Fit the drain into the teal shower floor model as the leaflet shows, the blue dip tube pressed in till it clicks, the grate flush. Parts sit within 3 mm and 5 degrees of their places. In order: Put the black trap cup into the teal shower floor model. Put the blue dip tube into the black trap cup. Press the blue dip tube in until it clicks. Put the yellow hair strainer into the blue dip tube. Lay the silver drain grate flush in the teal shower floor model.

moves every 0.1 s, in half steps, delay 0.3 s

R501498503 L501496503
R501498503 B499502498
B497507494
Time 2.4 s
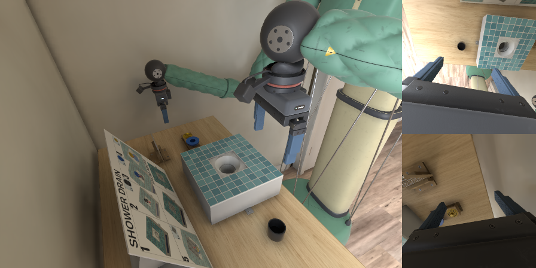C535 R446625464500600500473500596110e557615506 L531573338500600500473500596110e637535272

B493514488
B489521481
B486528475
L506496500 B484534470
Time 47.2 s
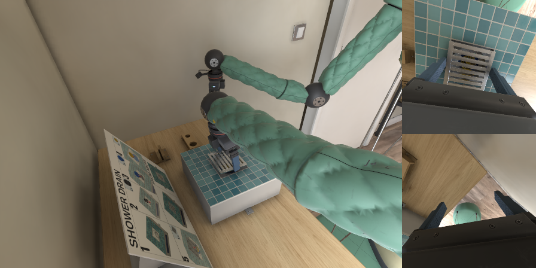C535 R508625486500600500519500598110e626616474 L512624383516598511540504408099e560545266

hold
L502504501502500501500
L502512501504500501500
L504512499
L504508499
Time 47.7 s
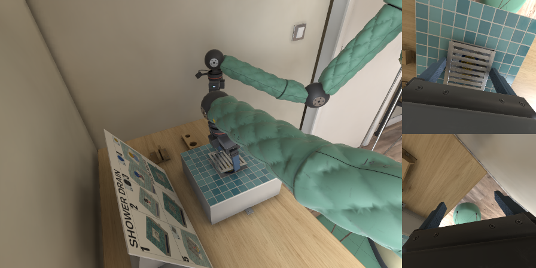C535 R508625486500600500519500598110e626616474 L512624383516598511540504408099e560545266

L506502500
L508498501
L506496500499500497500
L506498500499500496500
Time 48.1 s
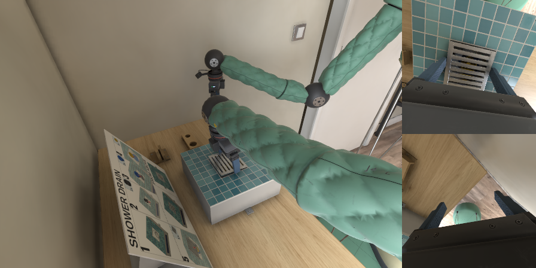C535 R508625486500600500519500598110e626616474 L513627383516598512540505408099e561546266

L504498499498500493500
L504500499499500491500
L504500499499500491500
L504502499498500493510
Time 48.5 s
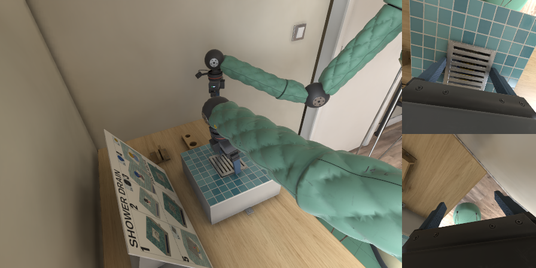C535 R508625486500600500520500598110e626616474 L513627383517598512540505408099e561547266

L504502499499500496508
hold
hold
L502500501500500500500
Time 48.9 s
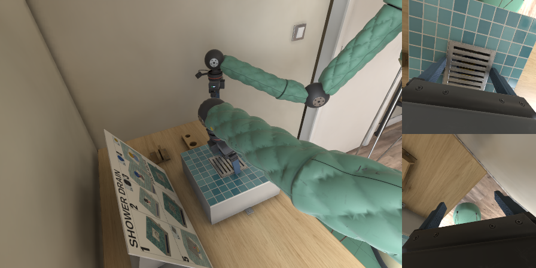C535 R508625486500600500519500598110e626616474 L513628383522597511540501408105e560547268

hold
hold
L502474501500500500503e492488506
L502444501
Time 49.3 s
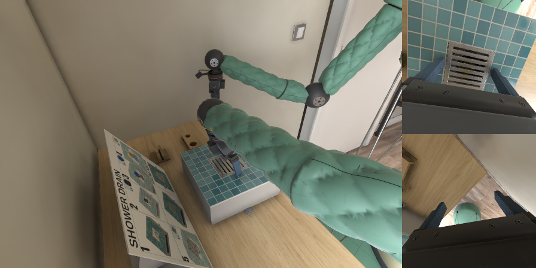C535 R508625486500600500519500598110e626616474 L513628383523597511540501408107e560547268

L502412501
L506400502
L503412503
L503434503
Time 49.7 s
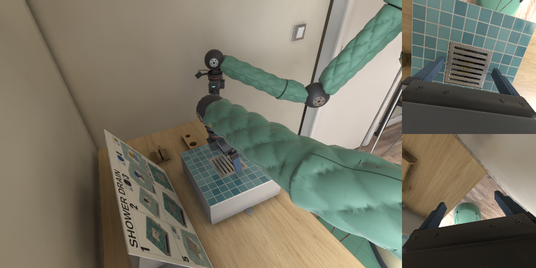C535 R508625486500600500519500598110e626615474 L513623383523597511540501408110e560544267

L502466501
L502486501
hold
hold
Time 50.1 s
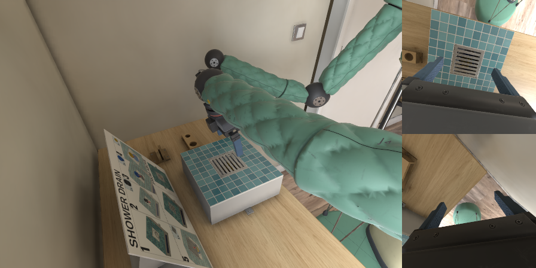C535 R508625486500600500519500598110e626615474 L514606383523597511540501408110e559538265

hold
hold
hold
hold
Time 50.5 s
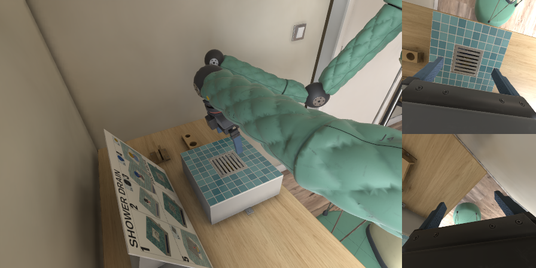C535 R508625486500600500519500598110e626615474 L513605382524597511540501408110e559538265

hold
hold
hold
hold
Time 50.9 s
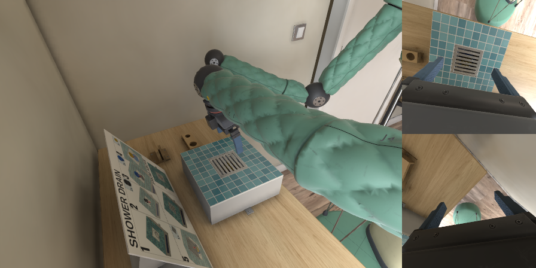C535 R508625486500600500519500598110e626615474 L513605382524597511540501408110e559538265

hold
hold
hold
hold
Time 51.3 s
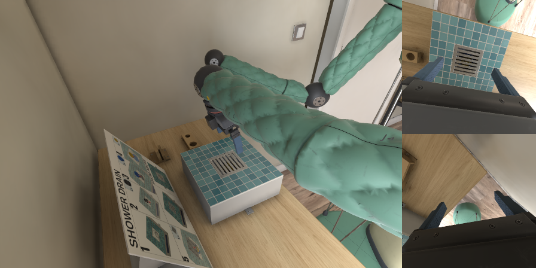C535 R508625486500600500519500598110e626615474 L513605383524597511540501408110e559538265

done
